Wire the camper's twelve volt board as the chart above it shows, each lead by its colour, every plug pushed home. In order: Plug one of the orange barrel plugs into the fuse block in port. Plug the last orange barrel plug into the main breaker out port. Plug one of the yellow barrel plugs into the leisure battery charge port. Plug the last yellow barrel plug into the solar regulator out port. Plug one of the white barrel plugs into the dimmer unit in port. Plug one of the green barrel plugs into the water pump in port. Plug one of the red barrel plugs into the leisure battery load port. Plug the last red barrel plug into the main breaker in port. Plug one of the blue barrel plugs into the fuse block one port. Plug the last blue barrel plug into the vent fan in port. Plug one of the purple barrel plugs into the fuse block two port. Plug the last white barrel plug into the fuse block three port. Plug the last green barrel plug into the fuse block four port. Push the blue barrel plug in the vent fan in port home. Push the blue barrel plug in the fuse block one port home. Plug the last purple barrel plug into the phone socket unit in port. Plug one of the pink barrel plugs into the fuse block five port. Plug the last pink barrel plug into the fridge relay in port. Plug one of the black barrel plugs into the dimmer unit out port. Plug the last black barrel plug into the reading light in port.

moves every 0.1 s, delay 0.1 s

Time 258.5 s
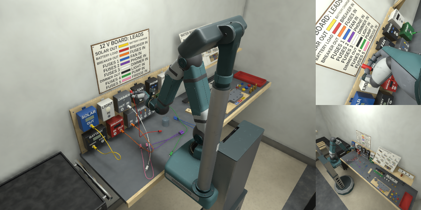C535 R456681528401502515515530594002t518534607i519557607m506545563e529594465

R487554472502487470500
R494555474507485468500
R498555476510483467500
R500556477511481467500
R500556478509479469500
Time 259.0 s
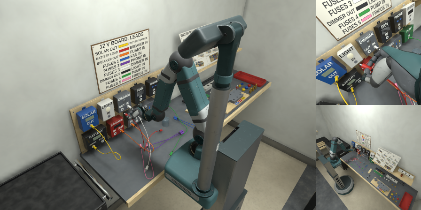C535 R453712514417556494501512599002t518534607i519557607m506545563e520599470

R494557480504481473500
R486557485496487479500
R473553494483502490500
R461546502473518499500
R456542507469528504500
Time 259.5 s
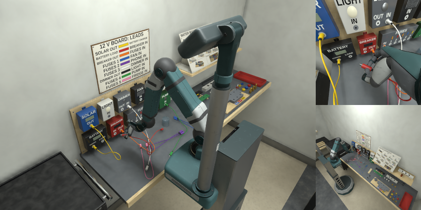C535 R443742507436572474498532595002t518534606i519557607m506545563e502613477

R455539509469533504500
R455537510471534503500
R456535511475533501500
R462528514482526500500
R470520517489517500500
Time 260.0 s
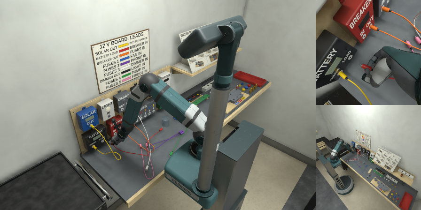C535 R419761513420558485541571558002t518534606i519557607m506545563e487633480

R481511515495509500500
R489506511498504500500
R495502507t503513494i503487491
Rt503508497i502491494m500500499
Rt502506498i501493496
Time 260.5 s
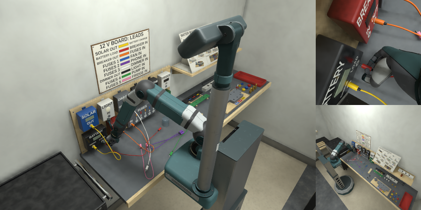C535 R413764518419558489546573550002t518534607i519557607m506545562e484639482

hold
hold
hold
R499501501498499496500
R498501501497498493500
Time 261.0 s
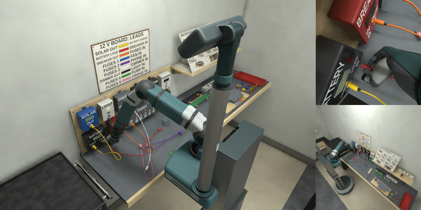C535 R413764518420559488547573550002t518534607i518557607m506545562e484640482

R496501503497499494500
R495500504498500496500
R495499505
R495499504
R496500503t502507497i502492495m500500501
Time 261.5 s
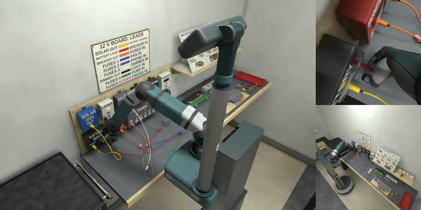C535 R411764519425564485551571548002t518534607i518557607m506545562e484642483

Rt502509496i502491494
Rt502511495i502490493
R498499502t503512495i502488493
Rt503513494i503487492
Rt503515493i503485490
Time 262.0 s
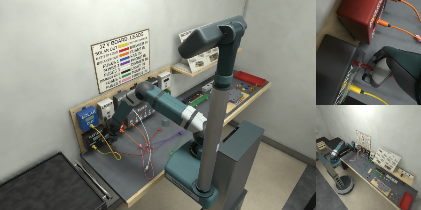C535 R411765520425564485551571548002t517534606i519557607m506545563e484642483

hold
hold
R496500502
R494500504
R493500505
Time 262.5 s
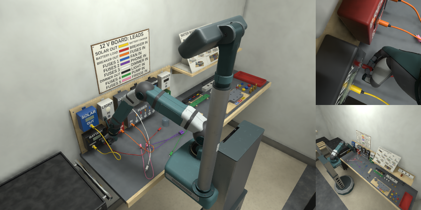C535 R410765520425564485551571548001t517535606i519557607m506545563e483642483

R492499506
hold
hold
hold
hold
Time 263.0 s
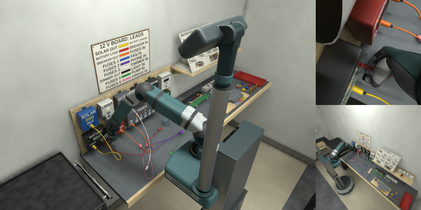C535 R409765521425564485551571548001t516535606i519557607m506545563e483643483

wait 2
Rt503507497i502492495
R497499501t501500500i500499500
R498499501t500498501i500502500
R499499500t500496501i499504500
R502497501t500495500i499507500m500499503
R507493501500501500500t500494500i499507500m500499507
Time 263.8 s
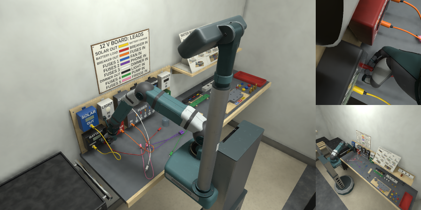C535 R409764521424564486551571548008t517531607i518562607m506545564e484642483

R515488499t501498499i500504500m500498507
R522484495500501500500t501500500i500501500m500500506
R525482489m500500505
R526484484
R524489483501498500500
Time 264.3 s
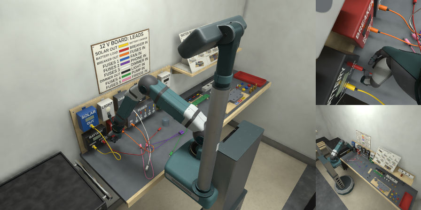C535 R420756517424564487552571547011t517529606i518566607m506543573e489630481

R524494485502495500500
R530499486504491499500
R539502484506488499500
R549504480508485498500
R557505478509482498500
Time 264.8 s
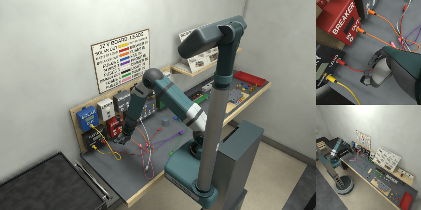C535 R439756508428566479542566562011t518529606i518566607m506543574e495622480

R562506481512479497500
R563507487515477496500
R560508502519473494500
R556510518522470491500
R548510533525468487500
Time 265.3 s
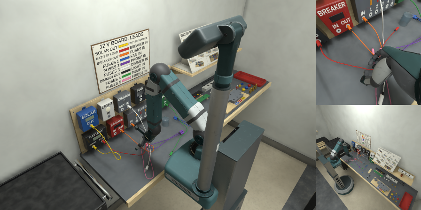C535 R472760505447580473512539591011t518529606i518566607m506543574e503620489

R540510541526468485500
R538509543526469483500
R539507541526469480500
R540506538525470478500
R539505537524471477500
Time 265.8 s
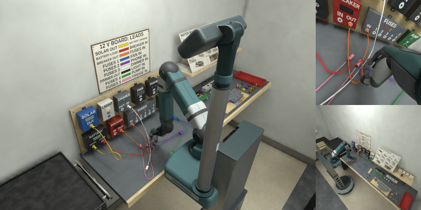C535 R496765529492600500457497590011t517529606i518566607m506543574e515625503

R532506541523471475500
R522508548523471474500
R510510555521472475500
R501511558519474476500
R495510554516478479500
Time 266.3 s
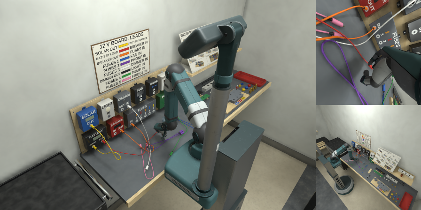C535 R504769554523590537420496559011t517529606i518566607m506543574e521634512

R493508545513483484500
R493505531509488489500
R495503518505493493500
R498501508502497497500
hold
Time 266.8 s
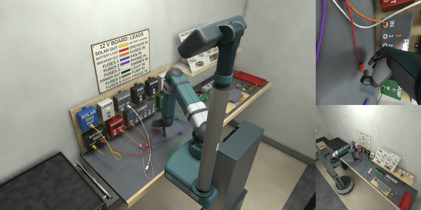C535 R502772570530578554410505543011t518529606i518566607m506543574e521640515

hold
R499500500
hold
R500500500
R500501500
R499507500t500502499i500498499
R498514500t500499500i500500501
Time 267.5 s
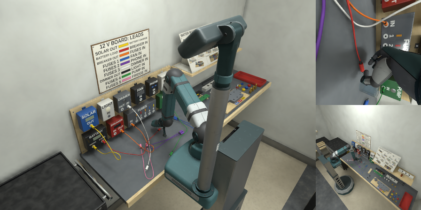C535 R502774570530578555410505543010t518529606i518565607m506543574e520641515

R499518500t500502499i500498499
R500516500t500504499i500496499m500500497
R500509500t500500501i500499500m500500501
Rt500498501m500500501
Ri500502502
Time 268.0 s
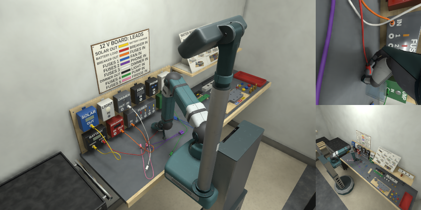C535 R501778570530578555410505543008t517531606i518563606m506543574e519647517

Ri499502502
Ri499503502
Rt500504500i500497502
hold
Rt500504500i500496501
R502504499t500503500i500496501
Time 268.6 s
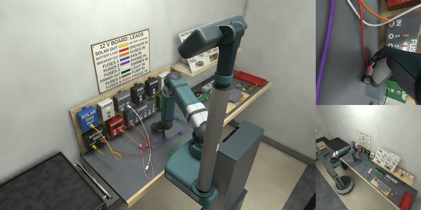C535 R501778570530578555410504543004t517533606i518561607m506543574e519647517

Ri500495501
Rt500498499i500499500
Rt501504497i501495497m500500499
Rt502510494i502490494m500500497
R502503499t502514493i503487493
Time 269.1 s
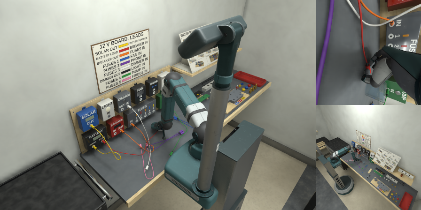C535 R501778570530578555410504543002t518534606i518559606m506543573e519647517

R501496499m500500497
R502490498t501514493i501487494m500500497
R501486499500499499500t502514493m500500497
R501483500t503512494i497488494m500500497
R501489500t503508496i498491495m500500497
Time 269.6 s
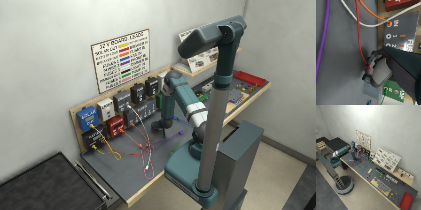C535 R501773570530578555409505542001t516535606i522559608m506543568e520641515

R501496500t503505497i499493496m500500497
Ri501494497m500500497
hold
Rm500501498
R500499499
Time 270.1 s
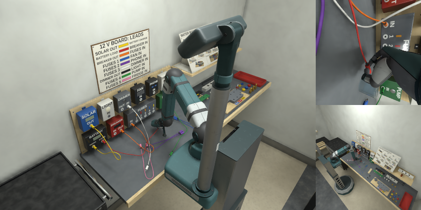C535 R502771570530578555409505542002t519534606i518558607m507544564e520640515

R500496495
R501490489
R501481480500498500500
R501474472
R502470467500497500500t500507497i501494497m500501500
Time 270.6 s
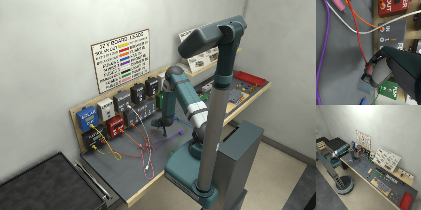C535 R502762560528578556408505540002t519534606i518558607m506545563e520632511

R502469465500497500500t500509496i501492496
R498471464500496500500t501511495i502491495
R493474464500494500500t501512493i502489494
R485478464500492499500t502514492i503488493
R478483464500490500500t502515491i503487492
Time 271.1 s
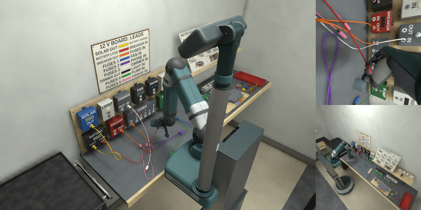C535 R497748541522578559405505529002t518535606i523558607m506545563e520617498

R473487464500489500500t502515492
R470489465499488500500i499485491
R465492467500486497500i503485492
R459497470500482494500
R448507484501476485500
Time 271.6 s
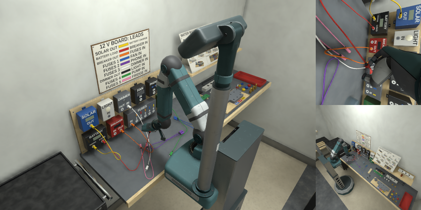C535 R482744526511577563401509507002t518535606i518558608m506545563e512611486

R439518498503469477500
R435526507504466473500
R435528510503465472500
R437527511502465474500
R441525511502468478500
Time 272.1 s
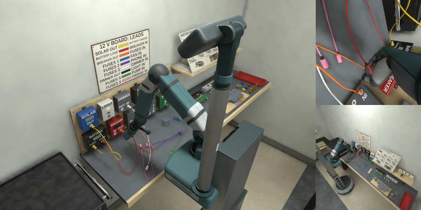C535 R449756531504569572428553454002t518535606i518558608m506545563e496624485

R451520512501476484500
R463514513500486491500
R476509512500493496500
R486505509
R493502505500500500500
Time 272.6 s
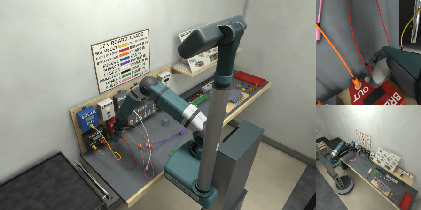C535 R432764538498569573452563439002t518535606i518558608m506545563e488639487

Rt501514493i503487492
R500500500t501509496i502491495m500500499
Rt500507497i501494496
hold
Rt500507497
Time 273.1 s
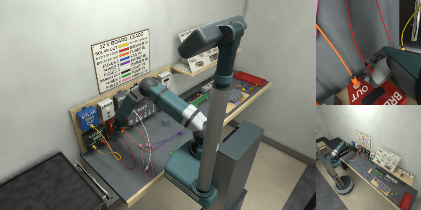C535 R431764538498569573452563439002t518535606i518558608m506545562e488639488

hold
hold
hold
hold
R500500501498502498500
R499501501495505496500
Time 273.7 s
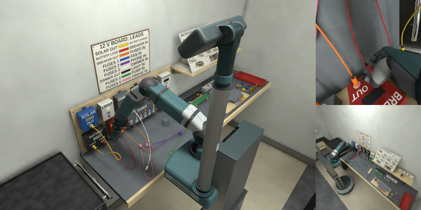C535 R431764538499569572452563439002t518535606i518558607m506545562e488639488

R498501502494507495500
R498500502494507495500
R497500503496504496500
R496500504498502498500
R495499505
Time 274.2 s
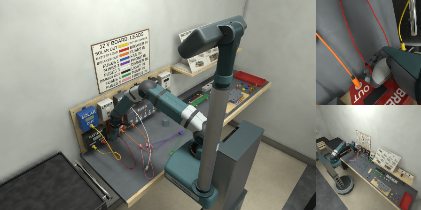C535 R430765539511575565451561438002t518535606i518558607m507545562e487644489

R496499505
R497500504t501508497i502491496m500500501
Rt501510496i502490495
Rt500511495i502488494
Rt500512494i502487493
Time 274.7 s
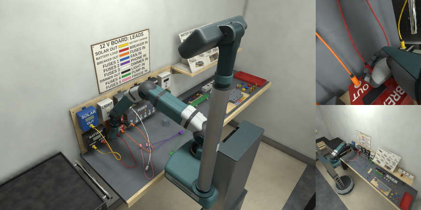C535 R430765540511575565451561438002t519535606i518558607m506545563e486645489

Rt501514493i503486492
Rt501515492i503485491
hold
hold
R497499504
R495499505
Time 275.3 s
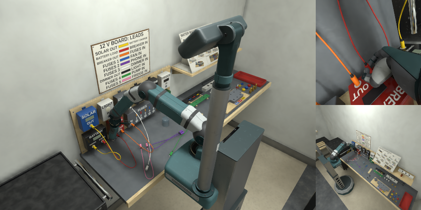C535 R430764540511575565451561438002t519535606i519558608m506545563e486645489

R494499506
R493498507
hold
hold
hold
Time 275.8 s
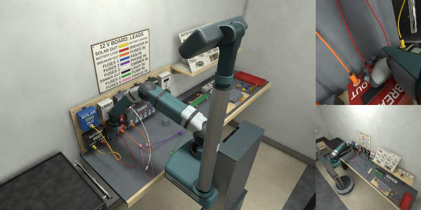C535 R428764541511575565451561438001t520536606i519558608m506545563e486646490

hold
hold
R496499504t499513493i502485490
R495500505
hold
hold
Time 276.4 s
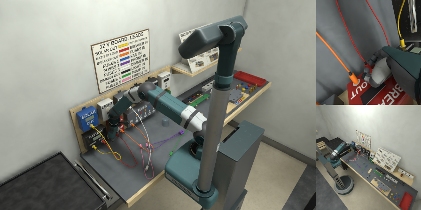C535 R428765541511575565451561438001t520536606i520558607m506545563e486647490

hold
R496499504t499507497i500492496
R497499503t500500501i500499500
R498499503t500498501i500502500
R499499501t500495501i501504500
R499497498
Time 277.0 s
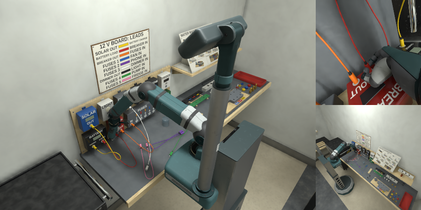C535 R428764542511575565450561438005t520533606i519561607m506545563e486646490

R499492493500499500500
R502486486500498500500t499499499i499502500m500499502
R507481480500498500500m500498506
R514481476500498500500t498499500i498501500m500498507
R518483476500498500500m500499507
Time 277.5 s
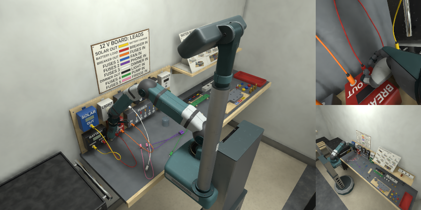C535 R429758535509575566452561437008t519531606i519564607m506544567e488636485

R520489480500501500500m500500505
R523494486499504501500m500501504
R532499489499509502500
R543501489498515503500
R554503487497520504500
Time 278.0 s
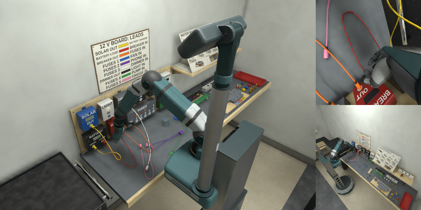C535 R446754525513576564443558442009t518530606i518564607m507544574e494624482

R562505486497524505500
R567506489497528507500
R568506495497532508500
R565506506497536509500
R560507517496540510500
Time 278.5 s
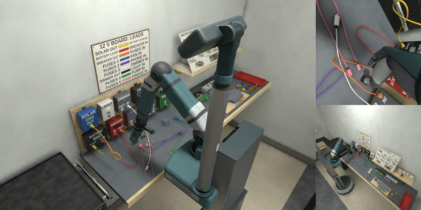C535 R480757520533582546413546480009t518530606i518564607m507544574e507616486

R553507529496543511500
R548508537497544512500
R543507543498544513500
R541507545498544513500
R542507546499543514500
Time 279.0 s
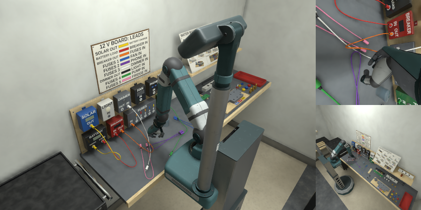C535 R504761537536593511417526550009t518530606i518564607m507544574e521619501

R544507544500543515500
R545506542501543516500
R546506540502542517500
R548506538503542517500
R550506536503541518500
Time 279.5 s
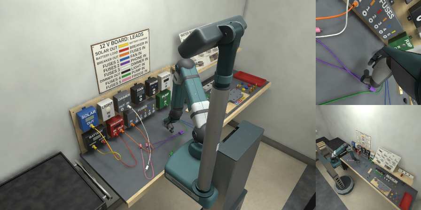C535 R526765557507600494473508596009t518530606i518564607m507544574e538625512

R552507536504541519500
R553509535505541520500
R555511535506540520500
R556513534507539520500
R551515530508534518500
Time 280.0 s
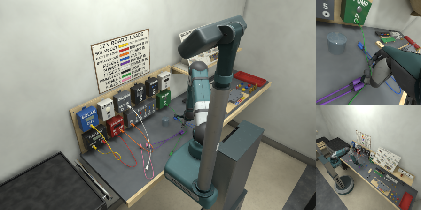C535 R551770576471595511544503590009t518530606i518564607m507544574e556635519

R544517525507528515500
R528518516505517509500
R514519507503507504500
R505517502501502501500
R502513500
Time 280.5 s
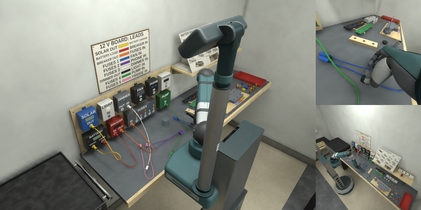C535 R563778583461588527567506574009t518530606i518564607m507544574e563647523

R501507500
R500506499i499502502
hold
Rt499499500i499503503
Rt499505500i499498503
Ri500498502
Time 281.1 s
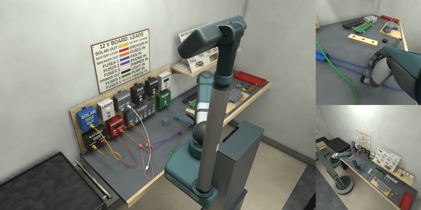C535 R564779584462588528567505574008t518530606i518561606m506544574e564648524

Ri500497502
Rt500503500i500497502
Ri500497502
Rt499503500i500497501
Rt499503500i500496501
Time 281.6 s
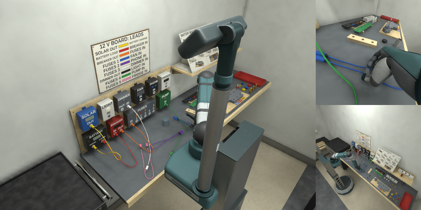C535 R564779584462588529567505574000t519535606i519557607m506544574e564648524

Rt499503500
Rt499503500i500497501
Rt499503500i500497501
Ri500497501
Rt499503501i500497501
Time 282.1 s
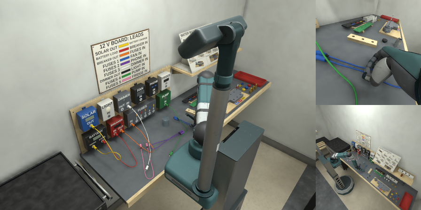C535 R564779583462588528567505574000t519538606i519552607m507544574e564648524

Rt499499500
Rt499501499i500500501
Rt499504498i500497499m500500498
Rt500507497i501495498m500500497
R499505499t500508496i501494497m500500497
R503504500499501500500m500500497
R508503501499502500500m500500497
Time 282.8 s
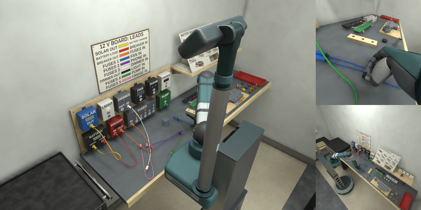C535 R564779583462588528567505574000t519538606i519551606m507544571e564648523

R516503502500503500500m500500497
R523503503500504500500m500500497
R526503504499505500500m500500497
R527503504499505500500m500500497
R527503505500505500500m500500497
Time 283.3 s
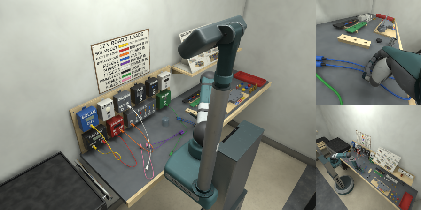C535 R574779585464588531572506569000t519538606i519551606m507544566e570649523

R528503505500505500500m500500497
R527503506499504500500m500501498
R526503506499504500500
R522503505500503500500
R516503504500502500500
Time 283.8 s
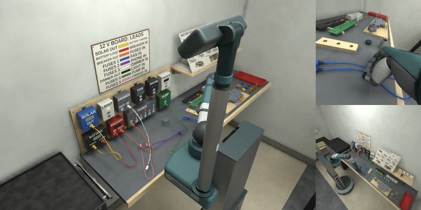C535 R589779588467588534578506562000t519538606i519551607m507545563e577650521

R508503502500501500500
R503503501
hold
hold
hold
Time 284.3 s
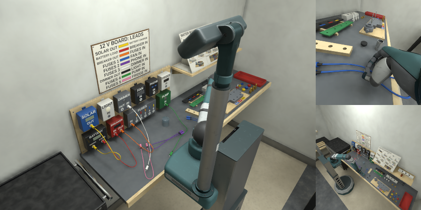C535 R591779589467588534579506561000t519537606i519551607m507545563e578651521

hold
R500503500
Rt499506497i500497498m500500501
Rt499500500i500504500m500501503
Rt498494500i498512501m500497507
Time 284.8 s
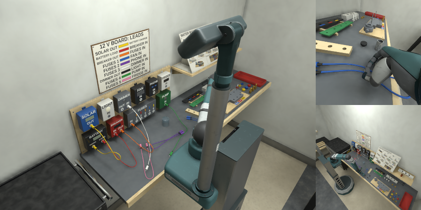C535 R591779589467588534579506561000t519538606i519551606m507545564e578651521

Rt498491502i498514502m499498509
Rt498490502i498514502
Rt499491503i498512503m500501504
Rt499493501i498510503
hold
